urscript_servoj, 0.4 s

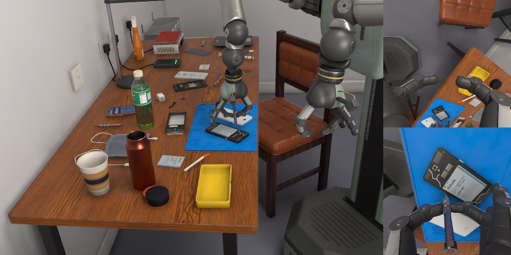R joints 116 27 -129 115 -59 11 -161, 464 -163 60, -2 -5 -100, 89 -45 0, 5, tips 0 -13 129, 23 81 144, 0 10 131, -23 81 144. L joints 137 55 -123 125 -77 14 -25, 473 287 217, 18 1 -98, 98 -2 18, 26, tips 0 23 129, 23 -102 129, 0 -21 131, -23 -102 129. Torso joints 630. Base. Camera 1066 995 770, -30 -81 -49, -92 39 -8
servoj([2.0221, 0.4757, -2.2568, 2.0119, -1.0370, 0.1861, -2.8062]) # right
rq_move(245) # right
set_thumb([0.000, -0.013, 0.129]) # right
set_index([0.023, 0.081, 0.144]) # right
set_middle([0.000, 0.010, 0.131]) # right
set_ring([-0.023, 0.081, 0.144]) # right
servoj([2.3902, 0.9620, -2.1521, 2.1845, -1.3426, 0.2529, -0.4423]) # left
rq_move(202) # left
set_thumb([0.000, 0.023, 0.129]) # left
set_index([0.023, -0.102, 0.129]) # left
set_middle([0.000, -0.021, 0.131]) # left
set_ring([-0.023, -0.102, 0.129]) # left
set_torso([0.630])
set_base([0.000, 0.000, 0.0000])

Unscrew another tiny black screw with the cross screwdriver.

servoj([2.0340, 0.4809, -2.2527, 2.0158, -1.0438, 0.1981, -2.8079]) # right
rq_move(255) # right
set_thumb([0.000, 0.008, 0.112]) # right
set_index([0.023, 0.082, 0.144]) # right
set_middle([0.000, -0.023, 0.100]) # right
set_ring([-0.023, 0.082, 0.144]) # right
rq_move(201) # left
set_thumb([0.000, 0.024, 0.129]) # left
set_base([0.000, 0.000, 0.0001])
